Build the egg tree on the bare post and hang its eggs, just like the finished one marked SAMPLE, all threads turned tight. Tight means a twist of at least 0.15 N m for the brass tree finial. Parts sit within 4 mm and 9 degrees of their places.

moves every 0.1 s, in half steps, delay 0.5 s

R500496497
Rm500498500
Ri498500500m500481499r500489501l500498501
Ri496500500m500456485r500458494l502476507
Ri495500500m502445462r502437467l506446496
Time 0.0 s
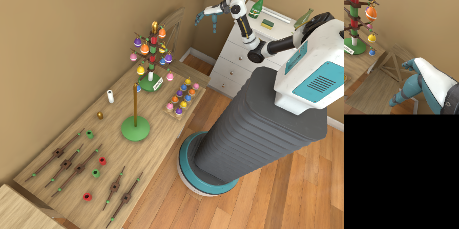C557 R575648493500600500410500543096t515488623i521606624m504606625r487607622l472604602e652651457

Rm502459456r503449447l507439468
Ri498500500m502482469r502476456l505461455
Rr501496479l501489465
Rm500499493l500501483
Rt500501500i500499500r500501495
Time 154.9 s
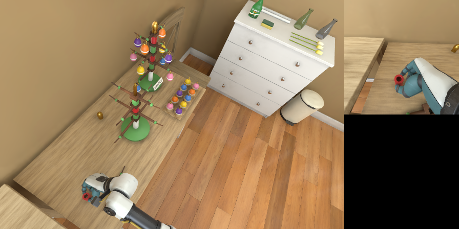C557 R449711273460582460429500570012t515525624i516562625m506543569r491540561l479540555e548683224

R548418572503520500500
R548418572501520499500m500501498r499501499l500501499
R548418572500518500500
R548418569500518500500
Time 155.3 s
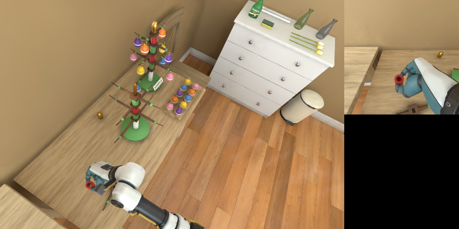C557 R455694283457582463434499575012t515525624i515562626m507543566r490540558l479540553e553680233

R548416569501518499500r500501499
R547414568501520499500
R547414568500520497500
R548412567499520499500
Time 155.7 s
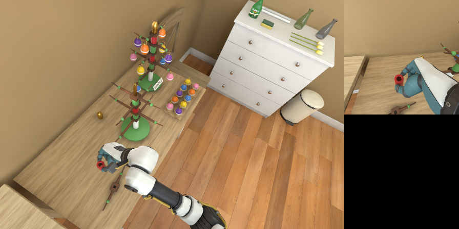C557 R465678298452583471445498584012t515525624i515562626m507544564r490541557l478541552e562673247

R547412565499520499500
R547410565500520497500
R547412565500520497500
R546412566499520499500
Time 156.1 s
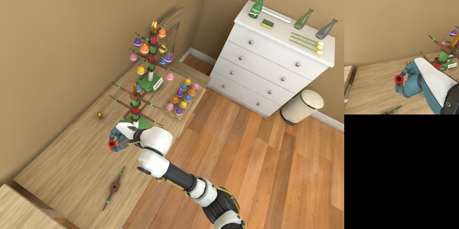C557 R475662313449583477457498590013t515525624i515562626m507545563r490542556l478542551e570660259

R543416569500520500500
R541418576500522500500
R538422582500522500500
R531430580500522503500
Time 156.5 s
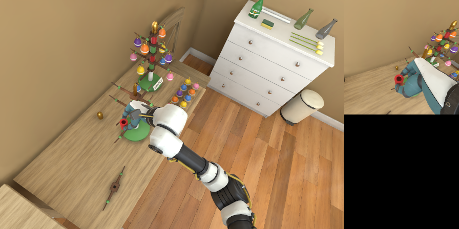C557 R485644327448584484469500595013t515525624i515562626m507545563r490542556l478542551e574647268

R524440581501522504500
R517456568503518503500
R510472547504512502500
R504484526503508500500
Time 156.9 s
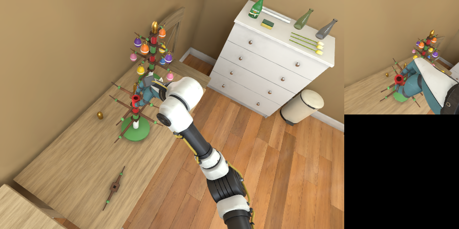C557 R495626345446584491485501599013t515525624i515562626m507545563r490542556l478542551e563636273

hold
hold
hold
hold
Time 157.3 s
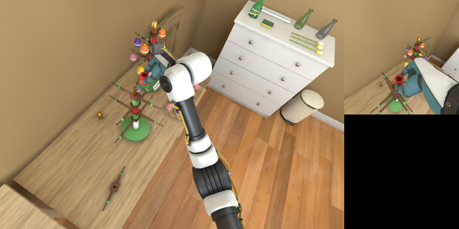C557 R498618358443582498497501600013t515525624i515562626m507545563r490542556l478542551e552629274

hold
hold
hold
hold
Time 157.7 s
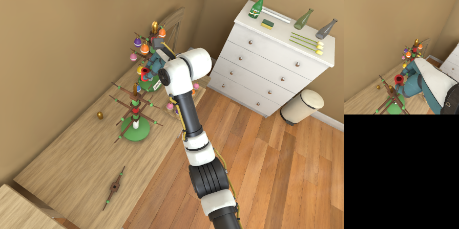C557 R499617361443582500499500600013t515525624i515562626m507545563r490542556l478542551e549626274

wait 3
R488496492
R477498489499498501500
R463502485497498503500
R458508483497498503500
R470516487
R488524492
R500530497
R503530497
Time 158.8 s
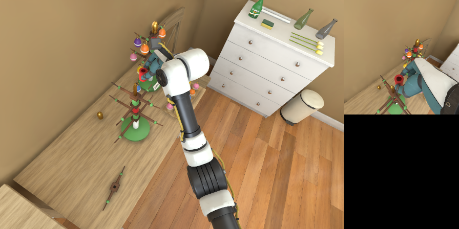C557 R495617360443582499498500600013t515525624i515562626m507545563r490542556l478542551e545626274

R502536496
R500542494
R500554497
R502556496
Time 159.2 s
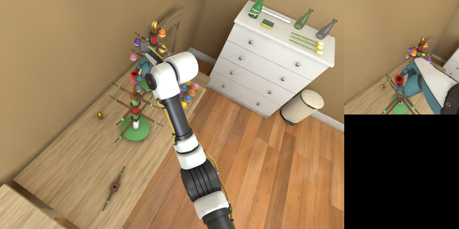C557 R490622358442582497498502600013t515525624i515562626m507545563r490542556l478542551e545629273

R502546496
R502526496
R502510496
hold
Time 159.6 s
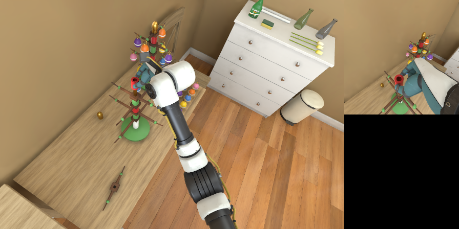C557 R490630358442582498498501600013t515525624i515562626m507545563r490542556l478542551e549635272

hold
hold
Rt501506499i501494499
Rt499500500i500499500
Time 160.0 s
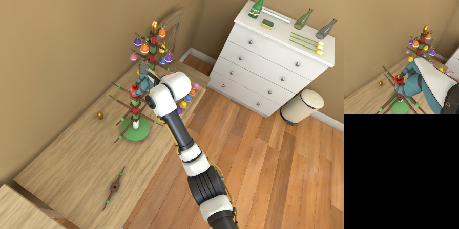C557 R490639358442582498498501600013t515525624i515562626m507545563r490542556l478542551e552638271

Rt500498500i500502500
Rt500496500i500504500
Rt501490500i500514499m500500502r500499502l500499501
Rt501487500i500517499m500497504r500497503l500498504
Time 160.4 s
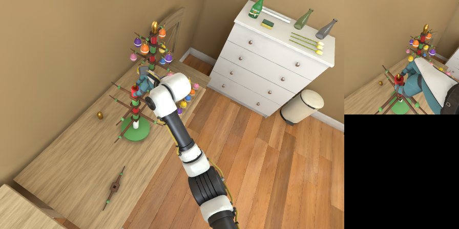C557 R490639358442582498498501600013t515525624i515562626m507545563r490542556l478542551e552639271

Rt500493500i500512499m500499508r500499506l500499503
Rt500498500i500505500m500499507r500499504l501499505
Rm500501506r500500503
Rt500501500m500501504r500500502l501499504
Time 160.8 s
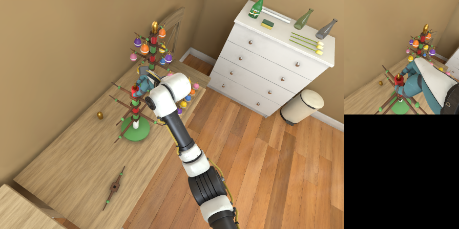C557 R490639358442582498498501600018t515522624i515565626m507545563r490542556l478542551e552639271

R504490496r500500502
R513482497r500500502
R526466496r500500502l500500501
R542452493500498500500r500500502
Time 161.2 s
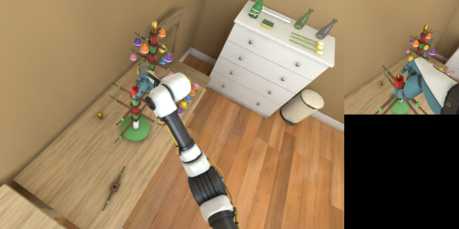C557 R490639358442582498498501600033t515513624i515580625m507543570r490540561l478540555e552639271

R545450476500494497500
R537462454500488494500
R521484430499480493500
R507508414498470491500
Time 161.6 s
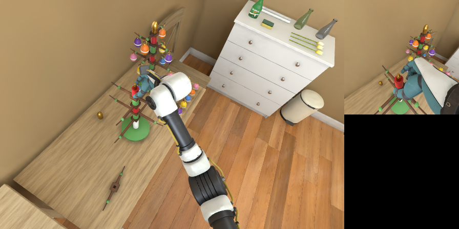C557 R491638358442582497498501600033t515514624i515580625m507544574r490540564l479539559e553638271

R493532405498464491500
R480552405496460493500
R473566412495460494500
R466572420495460494500
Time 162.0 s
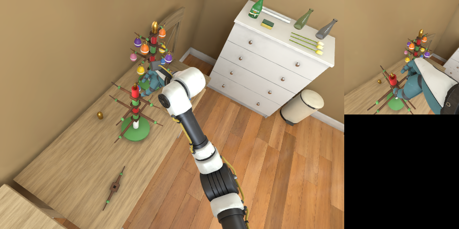C557 R498630354444583496494501600033t515514624i515580625m507544574r490540566l479539559e563636273

R463578426495462494500
R463582431496462496500
R464584436497464497500
R465586437497464500500
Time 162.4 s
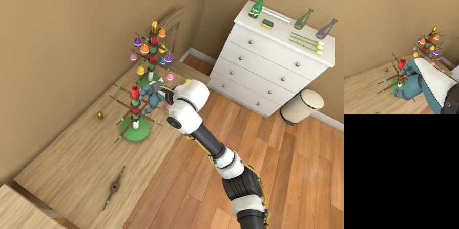C557 R498636336452586483472504596033t515514624i515580625m507544574r490540566l479539559e581634272

R467588439499464501500
R471592440500464503500
R472594442500464503500
R473594446501466504500
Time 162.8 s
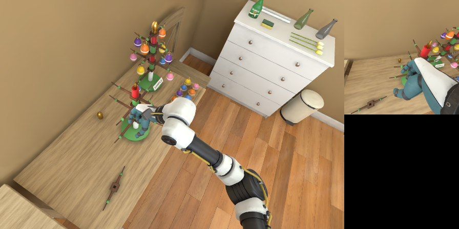C557 R491652321462587468448508585033t515514624i515580625m507544574r490540566l479539559e583640270

R476596449501466507500
R477598450501466510500
R480594453501468510500
R483586459499470508500
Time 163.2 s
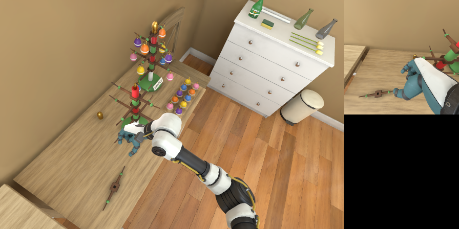C557 R484671308471586459428509569033t515514624i515580625m507544574r490540566l479539559e578651265

R486570467499476508500
R491546478500484506500
R497524487501492504500
R499506493501496501500
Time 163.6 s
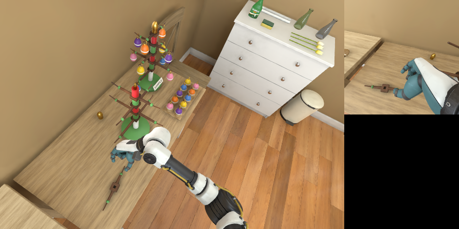C557 R479691298478585452413505549033t515514624i515580625m507544574r490540566l479539559e572662258

hold
hold
hold
hold
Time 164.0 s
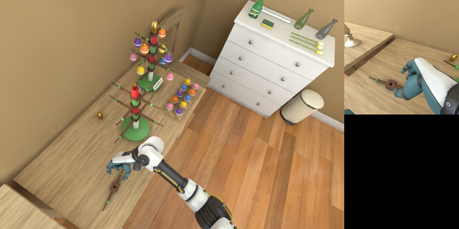C557 R476707291482584448406500533033t515514624i515580625m507544574r490540566l479539559e564668252

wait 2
R500504494
R499514487
R497528479
R495538473
R493542471
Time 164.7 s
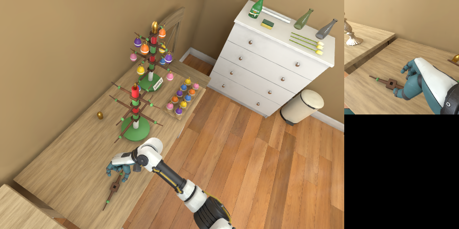C557 R476708291482584448405499532033t515514624i515580625m507544574r490540566l479539559e564668252

R495538473
R494528478
R497516484
R499506490
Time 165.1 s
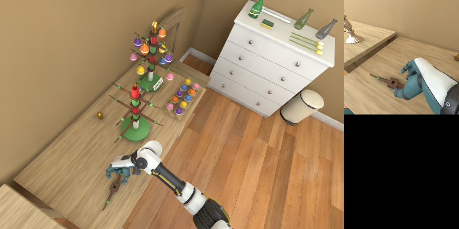C557 R475712289482584448405500532033t515514624i515580625m507544574r490540566l479539559e564670251

R502500496
hold
R501496499499500499500
hold
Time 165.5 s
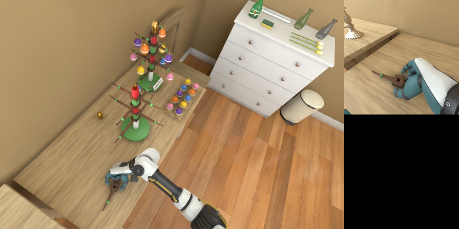C557 R474720284482584448405499532033t515514624i515580625m507544574r490540566l479539559e562674246

hold
hold
Rt500505500i500495500
hold
Rt500505500i500495500
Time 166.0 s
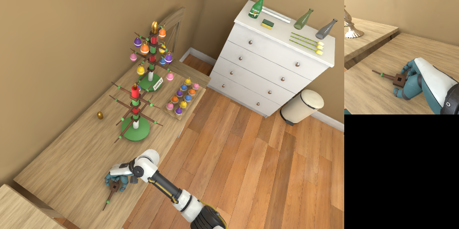C557 R474721284482584448405500532033t515514624i515580625m507544574r490540566l479539559e562674246

Rt500504500i500495500
Rt500504500i500495500
Rt500504500i500495500
Rt500504500i500495500
Rt500504500i500495500
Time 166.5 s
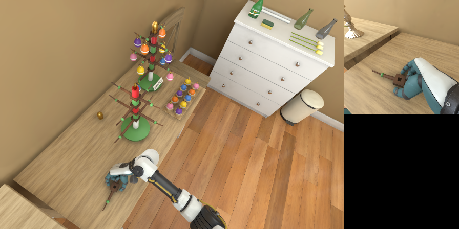C557 R474721284483584448405500532028t515517624i515576625m507544574r490540566l479539559e562674246

Rt500501500i500498500
Rt500505499i501495499m500500499r500500499l500500499
Rt500510498i501491498m500500497r500500497l500500497
Rt500512497i501489497l501500497
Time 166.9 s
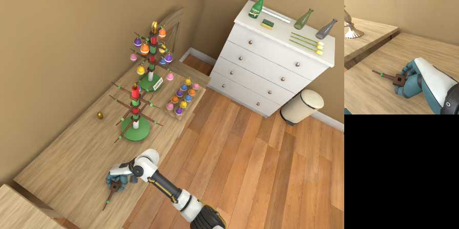C557 R474721284483584448405500532020t515522624i515571625m507544574r490540566l479539559e562674246

R500490497m500500497r500500497
R500480497t501512497i501488497m500500497r500500497l501501498
R501458499m500500497l501501498
R501436501m500500497r500500497l500500498
R505414509i502488497m500500497r500500497l500500498
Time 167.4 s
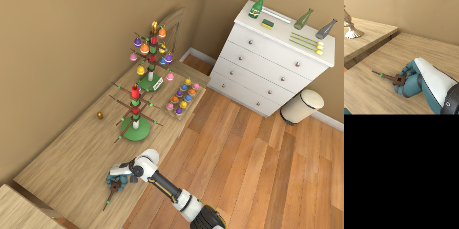C557 R474721284483584448405500532018t515523624i515568626m507544573r490540565l478539558e562674246

R510404518500502500500
R515398526500504500500m500500497r500501498l500501498
R519396534500506500500
R520394538500506500500
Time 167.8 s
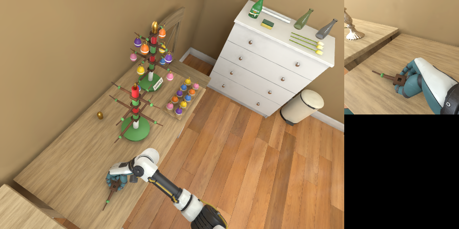C557 R474717284483584448405500532017t515524624i515568625m507544569r490540561l479540555e563673246

R522394540500506500500m500501498r500501499l500501499
R523396538500506500500
R523396538500506500500
R522396540499506501500t501512498r499501499
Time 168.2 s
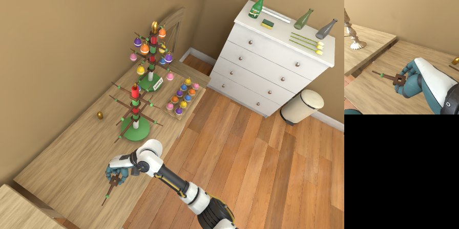C557 R476700287482584449406500533017t515524624i515568625m507544566r490540558l479540553e568667253

R522396540499506501500
R522396540500506500500
R522396540500506500500
R522396540500506500500
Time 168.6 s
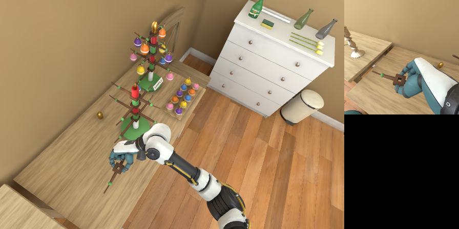C557 R481677296480584450408500538017t515524624i515568625m507545563r490541557l478541551e575653264

R522396537500506500500
R522396537500506500500
R522396537500506500500
R521402535500504500500
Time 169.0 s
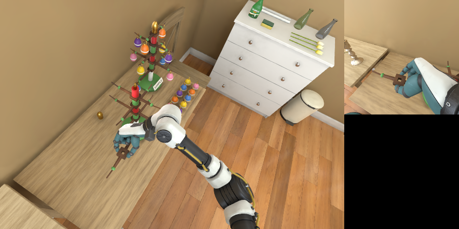C557 R485659304478584450409500542017t515524624i515568625m507545563r490542556l478541551e576645269

R519410534500504500500
R515428526500504500500
R510450515
R507470505
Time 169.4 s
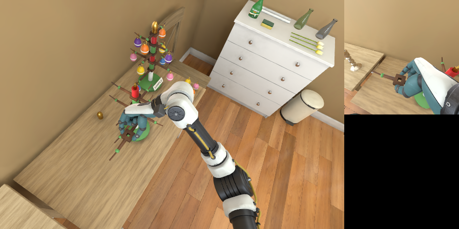C557 R490635314475584451411500546017t515524624i515568625m507545563r490542556l478541551e569634274

hold
hold
hold
R500496497
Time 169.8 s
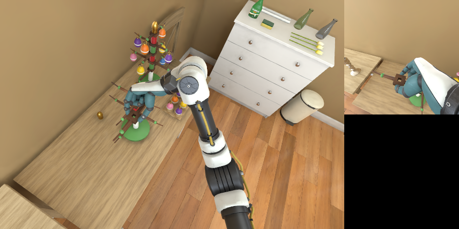C557 R493619320473583452413500549017t515524624i515568625m507545563r490542556l478541551e559626276

hold
B502497500
B508488500
B515476500
